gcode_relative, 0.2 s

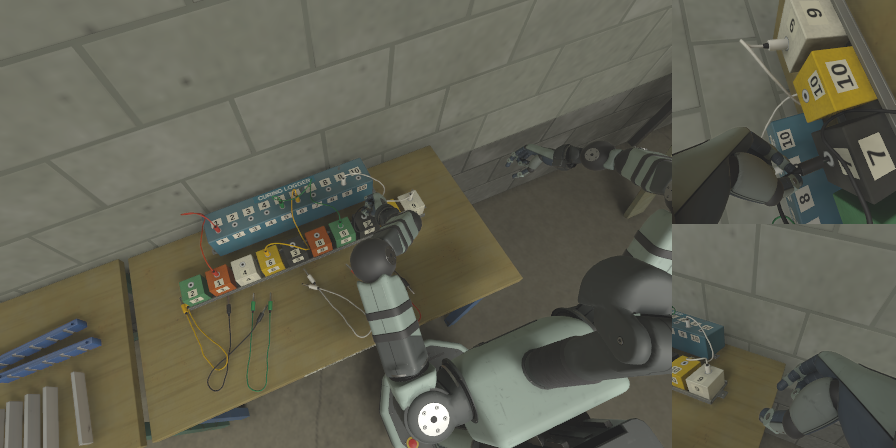R 505 -306 1074, 7 57 -82, 99 -14 -1, 15, tips 13 20 104, 12 59 106, 6 36 62, -8 34 55. L 633 90 925, 47 57 -68, -77 63 0, 0, tips 13 -32 103, 14 -44 104, 6 -37 58, -8 -35 51. Base. Camera 116 325 1915, 45 -12 -89, -37 -93 -6

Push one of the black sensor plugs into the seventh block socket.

T1 G91 G1 X0.0 Y0.0 Z0.0 A0.0 B0.0 C0.0 S15.1
T2 G91 G1 X0.3 Y0.1 Z-0.2
T2 M100 (thumb) -0.6 2.9 1.5
T2 M100 (index) -0.3 -1.2 0.7
T2 M100 (middle) 0.1 0.0 -1.5
T2 M100 (ring) -0.1 -0.9 -2.0
